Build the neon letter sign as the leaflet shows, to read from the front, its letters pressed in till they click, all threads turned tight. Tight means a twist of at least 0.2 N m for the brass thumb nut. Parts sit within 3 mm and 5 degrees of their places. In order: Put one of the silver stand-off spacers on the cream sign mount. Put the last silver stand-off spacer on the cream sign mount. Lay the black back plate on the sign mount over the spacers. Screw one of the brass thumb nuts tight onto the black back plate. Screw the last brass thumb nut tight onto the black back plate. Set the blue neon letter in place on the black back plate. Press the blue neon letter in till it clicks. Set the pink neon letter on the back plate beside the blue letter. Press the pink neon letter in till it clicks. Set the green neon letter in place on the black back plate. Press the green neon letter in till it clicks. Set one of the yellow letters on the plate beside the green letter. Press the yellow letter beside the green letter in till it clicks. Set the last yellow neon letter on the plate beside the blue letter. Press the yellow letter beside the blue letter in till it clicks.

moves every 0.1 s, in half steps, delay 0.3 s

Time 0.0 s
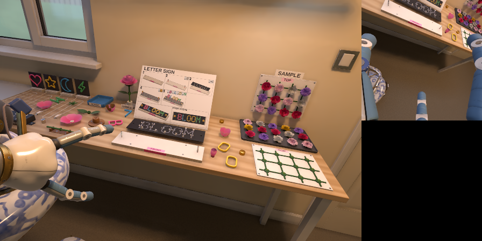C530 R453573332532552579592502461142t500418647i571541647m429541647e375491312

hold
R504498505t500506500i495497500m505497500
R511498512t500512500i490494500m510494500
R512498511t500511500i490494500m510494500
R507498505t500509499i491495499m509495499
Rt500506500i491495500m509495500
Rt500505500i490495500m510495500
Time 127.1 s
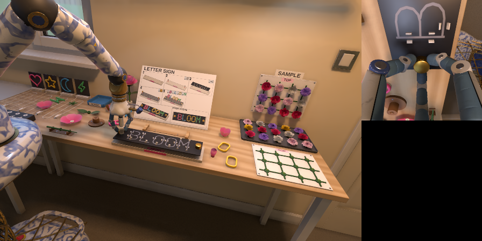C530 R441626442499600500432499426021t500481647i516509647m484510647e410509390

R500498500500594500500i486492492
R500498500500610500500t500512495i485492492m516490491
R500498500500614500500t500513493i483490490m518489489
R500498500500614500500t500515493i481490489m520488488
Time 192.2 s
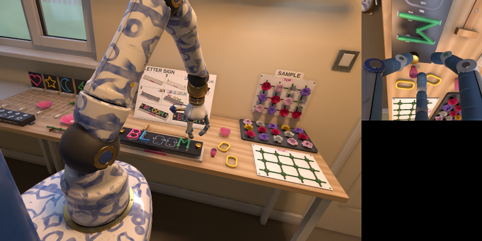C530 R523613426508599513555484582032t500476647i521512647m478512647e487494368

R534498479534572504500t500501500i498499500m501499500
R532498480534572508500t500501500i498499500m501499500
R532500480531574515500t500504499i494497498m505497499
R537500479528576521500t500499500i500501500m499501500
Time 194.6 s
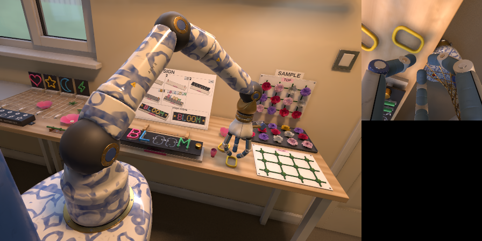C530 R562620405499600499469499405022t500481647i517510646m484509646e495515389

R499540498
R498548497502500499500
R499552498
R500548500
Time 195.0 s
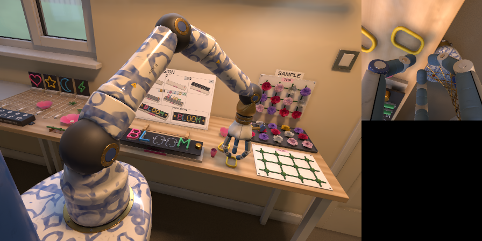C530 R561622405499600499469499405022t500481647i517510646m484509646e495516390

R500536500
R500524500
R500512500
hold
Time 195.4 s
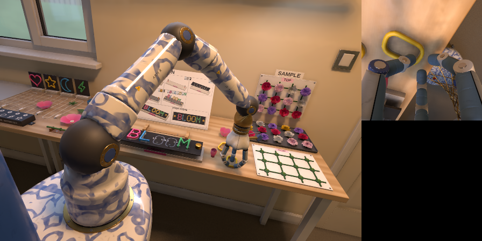C530 R561634405499600500469499405022t500481647i517510646m484509646e499521392

hold
Rt500505500i496498500m504498500
hold
Rt500505500i496498500m504498500
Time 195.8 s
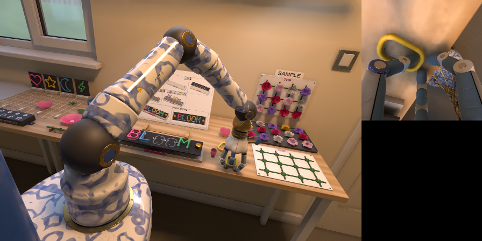C530 R561637405500600500469500405022t500481647i517510646m484509646e500523392

Rt500505500i496497500m504498500
Rt500505500i496497500m504498500
Rt500501500i496497500m504497500
Rt500503498i497498498m503497498
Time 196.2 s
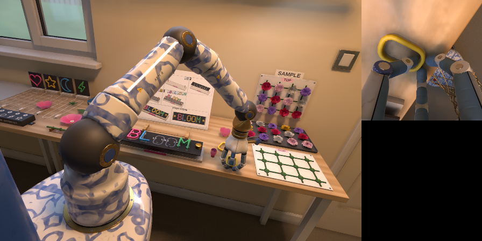C530 R561637405500600500469500405013t500486647i513508647m487507647e500523392

Rt500507496i492495495m508495495
Rt500512494i488493492m512493492
Rm512492492
Ri490492493m510492493
hold
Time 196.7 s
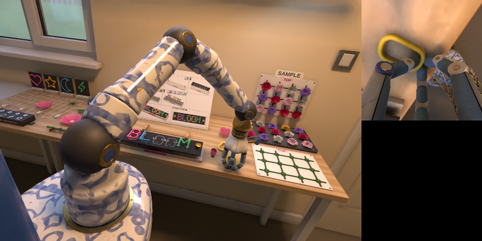C530 R561637405500600500469500405008t500488647i510506646m490506646e500523392

Ri491492494
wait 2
R500482500
R500464500t500511494i492491494m508491494
R499450498501492497500
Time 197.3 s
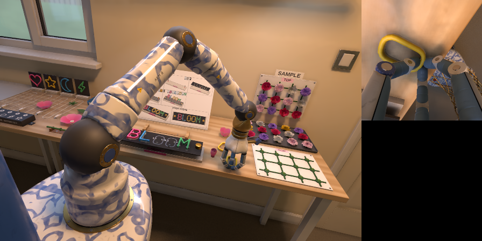C530 R561637405500600500469500405005t500489646i509506645m492506645e500523392

R497446499503480494500
R490446503508466486500
R485448506512456477500
R475452509515452469500
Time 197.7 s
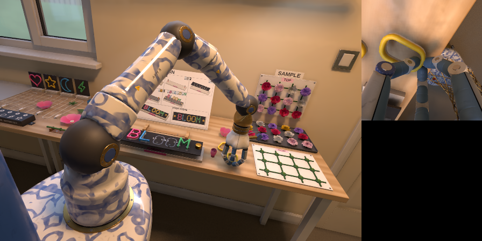C530 R561632405500600500470500405005t500489646i509506645m492506645e497519391

R468458513515448462500
R463466516512446461500
R459474516508444461500i492491495m507490494
R456480520503440464500
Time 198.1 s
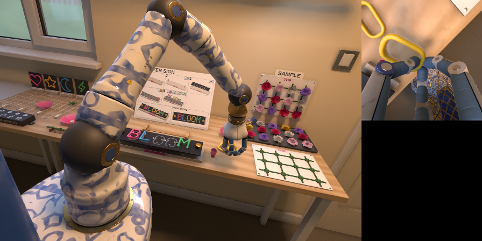C530 R558619407515598511503511401006t500489646i509506645m492506645e490505381

R454484524495436466500
R451488527486432471500
R449492531478428478500
R449496531477428479500
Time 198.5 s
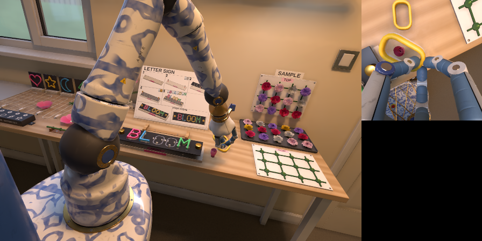C530 R551613411532591527542512410006t500488646i509506645m491505645e486493365

R449500528477430479500
R449500528478430478500i494491495m507491495
R449500528480428477500
R449500528480428477500
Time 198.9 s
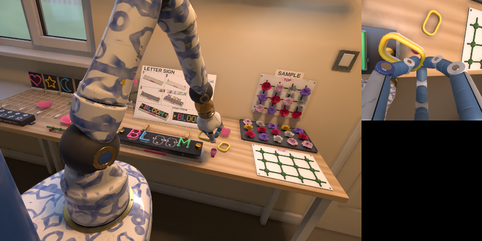C530 R540611417534587535582490444006t500488647i509505645m491505645e484491361

R449500528480430477500
R448500529478432480500
R449498531475432484500
R452500529468436493500
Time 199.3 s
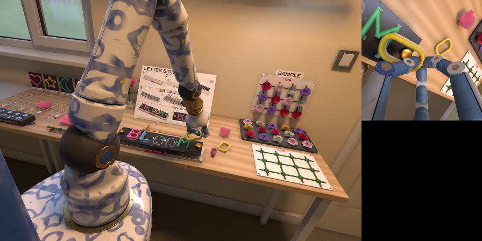C530 R528611424529588539594467504006t500488647i509505646m491505645e481490362

R454502528462440501500
R457504529461444508500
R458506528460448511500
R457510526461448513500t500513493i494492495m506491495e527532544
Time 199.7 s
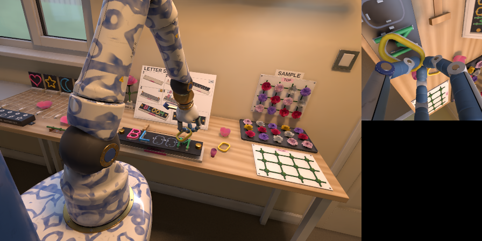C530 R516611430521592534575463555006t500488647i509505646m491505645e477490365

R457516526466450512500e527536549
R466522521475458509500e521536546
R475530516483466507500
R486534508493480504500
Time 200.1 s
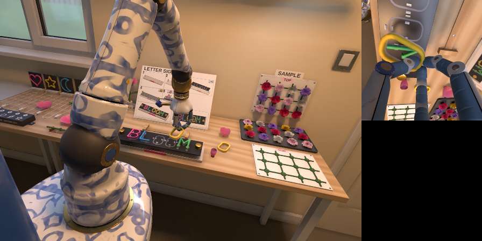C530 R508612435507599514550485586006t500488647i509505646m491505645e480495373

R497534502499492503500
R499520498
R500506500i495491496m505491496
hold
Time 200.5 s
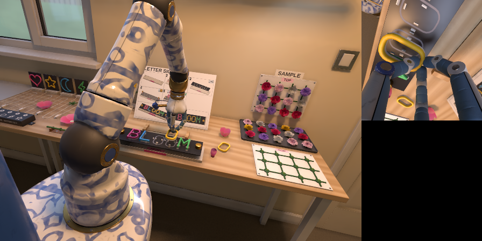C530 R501619438499600497522503598006t500488647i509505645m491505645e484502382

hold
R500510500497500499500
R499520498493498499500
R499524498
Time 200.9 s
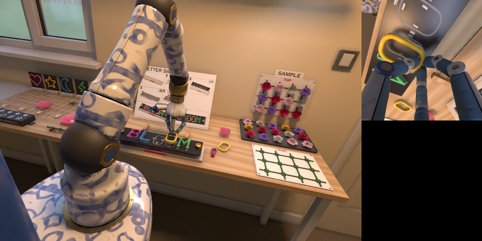C530 R500622438498600497521503598006t500488647i510505646m491505646e485503383

R500520500
R500512500
hold
hold
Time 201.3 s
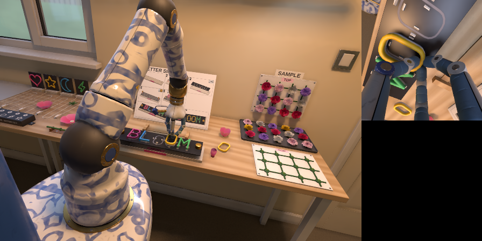C530 R500625438498600494520506598006t500488647i510505646m491505646e485506385

Rt500510495i496494497m504494497
Rt500503498i499498499m501498499
Rt500499500i501500500m499500500
Rt500499500i501500500m499500500
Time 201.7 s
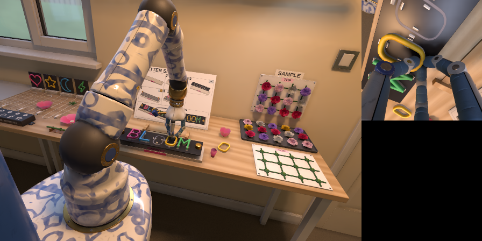C530 R500627438498600494520506598006t500488646i510505646m491505646e486507386

Rt500498500i502501500m498501500
Rt500498500i502501500m498501500
Rt500495500i506503500m494503500
Rt500492500i509505500m491505500
Ri507504501
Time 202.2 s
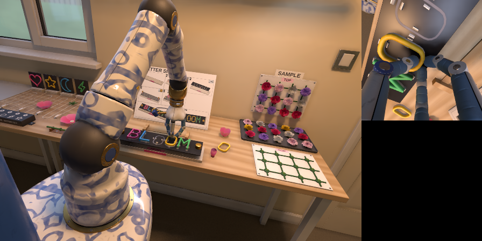C530 R500627438498600494520506598010t500486647i511506646m490506646e486507386

Rm495503501
hold
hold
Ri502501500
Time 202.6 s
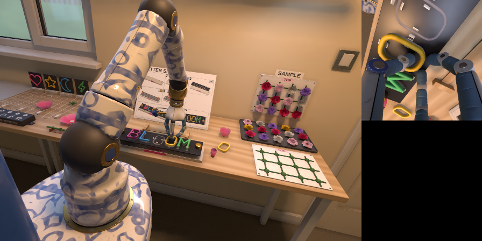C530 R500627438498600494520506598026t500478647i518510646m482510646e486507386

R502496499
R502488499
R500478500
R499474498i499500500
R497484486502500499500i499500500
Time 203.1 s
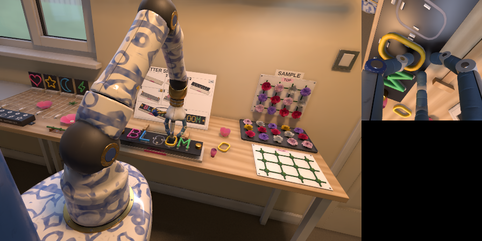C530 R501626438498600494520506598030t500477647i520512647m480511647e485506386

R493494472503500498500
R491500464503500498500
R491500464503500498500
R492500465504502500500
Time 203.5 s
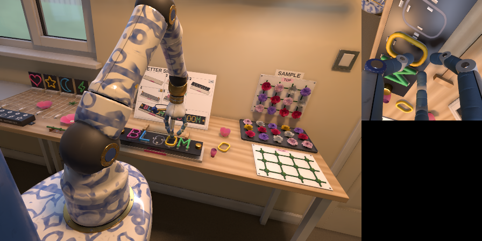C530 R500622436499600495520505598030t500477647i520512647m480512647e484504383

R493500467504502500500
R495506480
R499510494
R500512500
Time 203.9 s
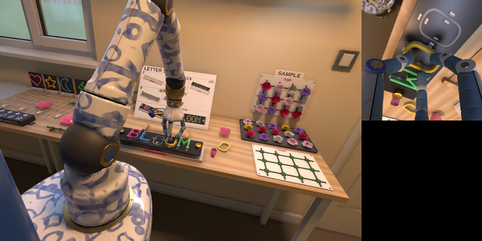C530 R498622429500600498521502598030t500477647i520512647m480512647e483499378

R500508500
R499512498
R499516498
R501518497i500501501
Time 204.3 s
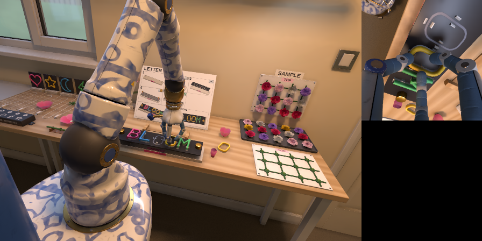C530 R498624427500600499521501598030t500477647i520511646m480511646e482498377

R501522497
R499524498
R499526498m500502502
Ri500501502
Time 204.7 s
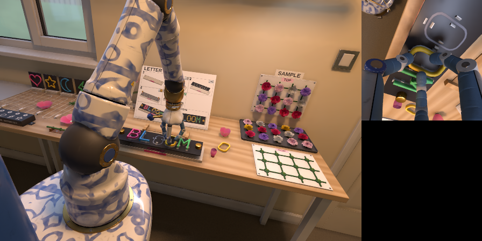C530 R498624427500600500521500598030t500477647i520511646m480511646e482498377

Rt500503499i499500500m501500500
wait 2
R499508498
R502488499t500501500i499500501m501500501
R507464501503502498500t500499500i501500501m499500501
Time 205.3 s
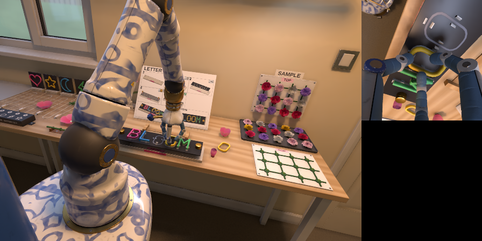C530 R498624427500600500521500598030t500477646i520511645m480511645e483499377

R516444505510504494500t500497500i502501501m498501501
R533450509522506490500
R549464514532508484500
R556478514541508479500
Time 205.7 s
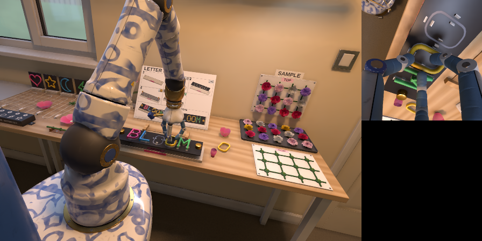C530 R499621427500600501521499598029t500478646i520512646m480511646e482497375

R558486513544508476500
R561492511538510478500
R567496513530512483500
R580498519517516490500
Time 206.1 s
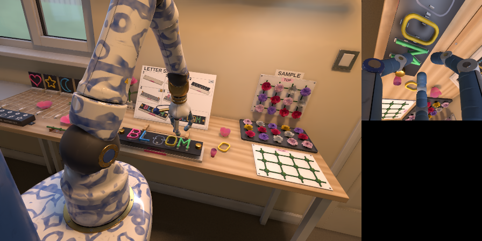C530 R507613430510598519525480595033t500475646i521512646m479512646e479491366

R593498526509518495500
R601500528505518497500
R600500527504518500500
R586500523495516507500
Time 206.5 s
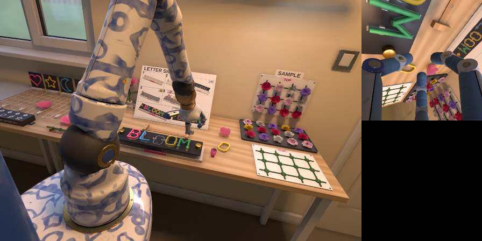C530 R521611433525588541528453584033t500475646i522512646m479512646e481492366

R572500522485512513500
R566502523473510522500
R564502524467510530500
R563504522463510532500
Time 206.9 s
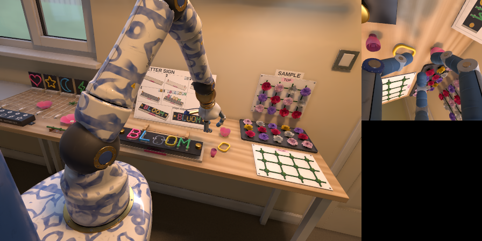C530 R542611439530587539539451578033t500475646i522512646m479512646e491498370

R559508520465508531500
R553516516474506524500
R544524512483506514500
R525530507492504507500
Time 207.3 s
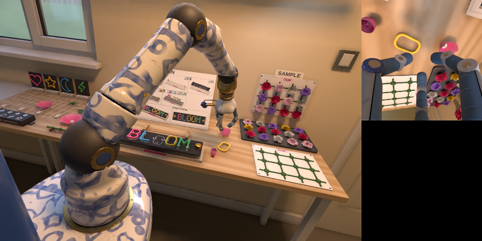C530 R556612444515597517552477582033t500475646i522512646m479512646e504513379

R508532502
R502520499
R500506500
hold
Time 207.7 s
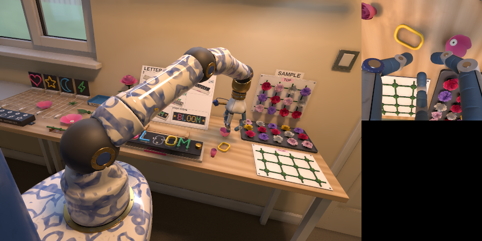C530 R566617447499600499558501582033t500475646i522512646m479512646e514535388

hold
hold
hold
R500512500t500504500i496498500m504498500
R500528500
